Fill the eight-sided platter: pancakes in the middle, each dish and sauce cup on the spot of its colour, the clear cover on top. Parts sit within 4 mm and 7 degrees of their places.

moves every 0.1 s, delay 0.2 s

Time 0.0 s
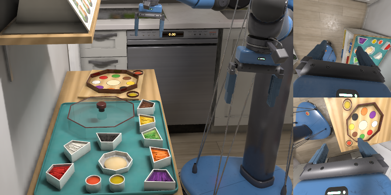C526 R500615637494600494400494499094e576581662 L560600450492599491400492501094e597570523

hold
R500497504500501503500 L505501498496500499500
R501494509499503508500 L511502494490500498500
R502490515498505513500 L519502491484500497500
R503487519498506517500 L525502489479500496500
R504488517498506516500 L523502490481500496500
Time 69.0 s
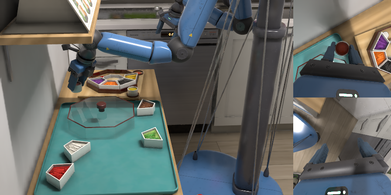C526 R521640711468593516433466566094e608609668 L429649584464590526558500581043e529608573

L523499559501508500500
L527500558501508500500
L529499556501508500500
L533499554501509500500
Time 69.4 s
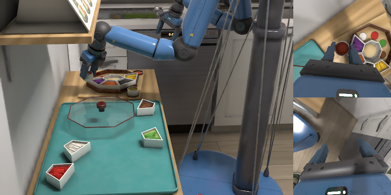C526 R521640711468593516433466566094e608609668 L436649608467590529566500575043e534609579

L536500552500509500500
L540500549500509500500
L543500547501510500500
L546500544501511500500
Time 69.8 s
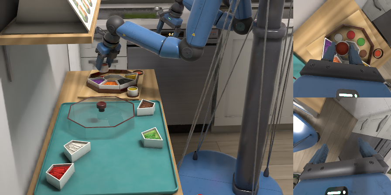C526 R521640711468593516433466566094e608609668 L452649635471590533576500565043e541611583

L549501540500511499500
L549504535500511499500
L546508528501511500500
L533509518501509500500
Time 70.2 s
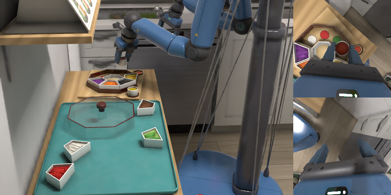C526 R521640711468593516433466566094e608609668 L472649655477590537585501552043e547612584

L519509509500505499500
L507508504500502499500
L501507501
L500504499
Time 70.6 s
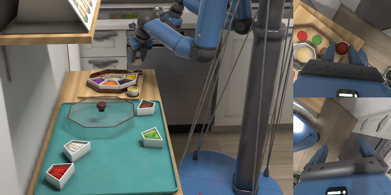C526 R521640711468593516433466566094e608609668 L487653664482590540591500541043e552612582

hold
hold
hold
L500507500
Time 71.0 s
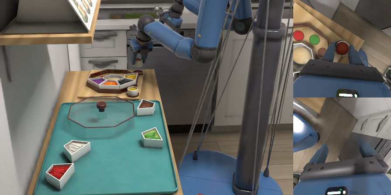C526 R521641711468593516433466566094e608609668 L488655664482590540591500541043e552612582

L500515499
L500517499
L500515500
L500512500
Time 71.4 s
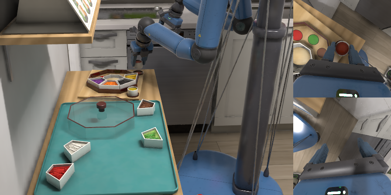C526 R521640711468593516433466566094e608609668 L488658664482590540591500541043e552612582

L500508500
L500505499
L500503500500500500510
hold
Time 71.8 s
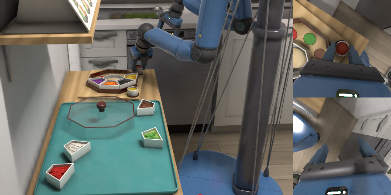C526 R521640711468593516433466566094e608609668 L488664664482590540591500541043e552612582

L501500500
hold
hold
hold
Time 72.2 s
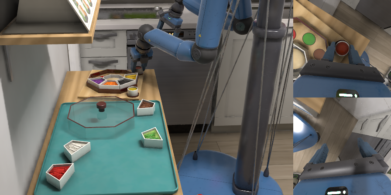C526 R521640711468593516433466566094e608609668 L488665664482590540591500541050e553612582

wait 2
L500487500
L500475496499501501500
L501476476493504502500
L503484454487508504522
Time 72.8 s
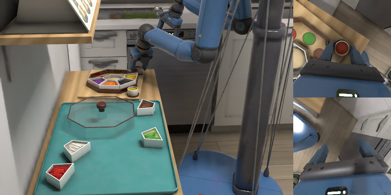C526 R521640711468593516433466566094e608609668 L488663664482590540591500541053e553612582

L503491443486510506500
L502496438486510508500
L502499437488510509500
L503501437490510508500
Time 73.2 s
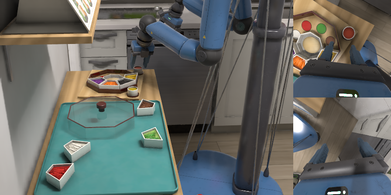C526 R521641711468593516433466566094e608609668 L489655647480594528595511530057e558613576

L504501437490510506500
L505501437488510504500
L506501437484510499500
L508501437479510495500
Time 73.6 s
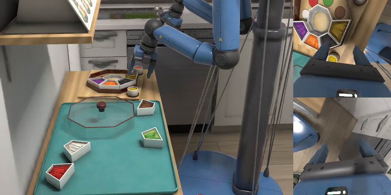C526 R521640711468593516433466566094e608609668 L490654623473595518596524515075e572612566

L509502439476509491500
L511503439475508489500
L512504442476507489500
L512505448479506490500
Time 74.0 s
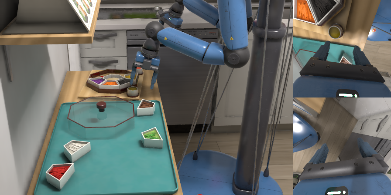C526 R521640711468593516433466566094e608609668 L493655592480598493598519492075e578610567

L509506463486505493500
L505506478492503497500
L502504490496502499500
hold
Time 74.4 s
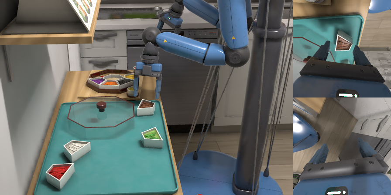C526 R521640711468593516433466566094e608609668 L498657571492594467598502479075e580610569

hold
hold
L500506499
L500512497
